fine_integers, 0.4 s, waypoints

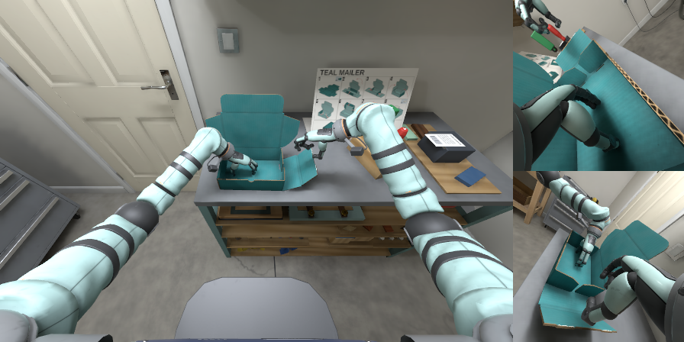R 514 -163 140, 0 20 -98, 41 89 18, 26, tips 13 13 91, 13 66 92, 5 37 62. L 535 51 14, 2 -1 -100, -15 99 -1, 65, tips 12 0 104, 17 -77 105, 4 -78 105. Base. Head 0 46. Camera 113 0 545, 63 0 -78, 0 -100 0
51407,-16267,13995,-6471,-30165,-3071,2553,1337,1312,9065,1333,6584,9188,531,3666,6233,53482,5060,1397,-2315,31165,-139,6490,1242,12,10394,1746,-7706,10525,354,-7768,10467,0,0,0,14,8028

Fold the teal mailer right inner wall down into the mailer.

51875,-24382,11817,-12328,-28101,-5307,2513,1324,1325,9057,1254,6553,9202,528,3623,6241,53451,5210,43,-2303,31233,67,6282,1238,-213,10402,1793,-7692,10546,356,-7717,10586,1,-2,-2,29,8028
